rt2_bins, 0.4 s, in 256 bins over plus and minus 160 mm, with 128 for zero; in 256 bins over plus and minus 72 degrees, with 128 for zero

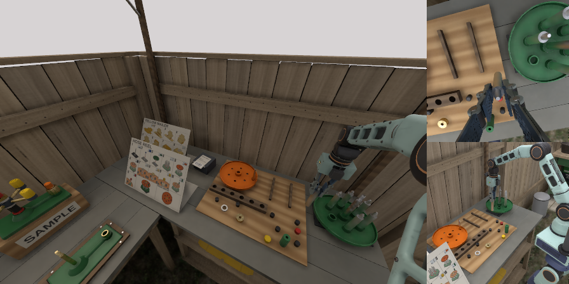R 578 86 197, 0 2 -100, 25 -97 -2, 20. Base. Camera -11 191 727, 64 52 -57, 63 -77 0

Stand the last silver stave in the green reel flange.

0 153 63 120 128 127 128 255 128 128 128
